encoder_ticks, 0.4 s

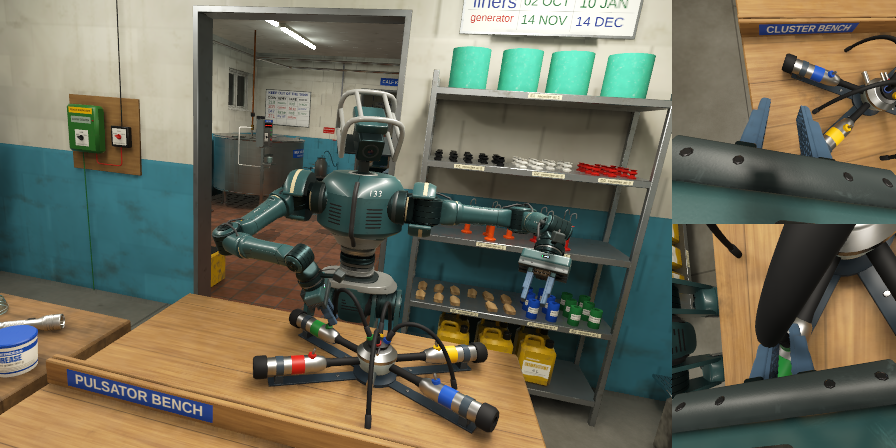R joints 67 26 -76 96 -85 78 -30, 393 12 100, -27 43 -86, 96 15 -23, 14. L joints 95 105 -87 104 -70 57 -26, 420 503 258, 65 -26 -71, -36 -93 1, 32. Torso joints 473. Base. Camera 1449 230 633, -95 -21 -24, -23 97 8
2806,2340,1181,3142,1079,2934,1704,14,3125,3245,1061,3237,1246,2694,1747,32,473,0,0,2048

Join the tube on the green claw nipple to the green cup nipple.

2794,2343,1165,3136,1064,2931,1699,0,3125,3242,1062,3236,1245,2695,1750,32,473,0,0,2048
